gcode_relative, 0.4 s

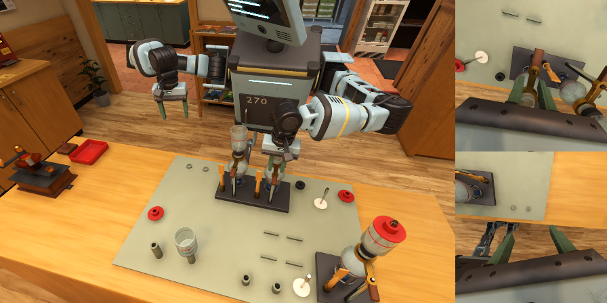R 373 -325 290, 1 1 -100, 30 -95 -1, 72. L 474 71 201, 0 -1 -100, -1 -100 1, 28. Base. Camera 1006 38 750, -71 -18 -68, -24 97 -1

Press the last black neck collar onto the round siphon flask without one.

T2 G91 G1 X-20.1 Y24.6 Z43.2 A-0.1 B0.0 C-7.4 S51.8
